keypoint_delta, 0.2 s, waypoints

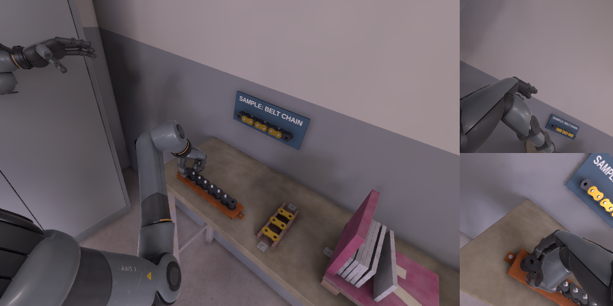R -90 530 578, -6 100 -5, 66 8 74, 34, tips 17 22 123, 26 72 125, 6 72 125, -13 40 65. L -457 203 700, 96 19 -22, -28 39 -88, 96, tips 17 13 122, 29 -106 123, 6 -107 125, -18 -107 121. Base. Camera 568, 6 60 80, 99 -10 0

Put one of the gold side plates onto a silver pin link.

R499468499498500497504500504t500500500i500500500m500499500r500500500 L500500500 B500500500
